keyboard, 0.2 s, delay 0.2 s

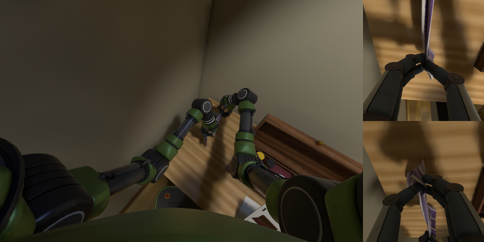R 268 791 506, -1 100 1, 78 2 -63, 0, tips 0 -6 146, 12 6 147, -12 6 147. L 149 789 361, -1 100 2, 77 2 -63, 0, tips 0 6 146, 12 -4 147, -12 -5 147. Base. Head 3 60. Camera 929, 0 87 49, 100 0 0

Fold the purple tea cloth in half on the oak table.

R> a29 r4 s10 q2 j1 L> a22 r4 s14 i1 q2
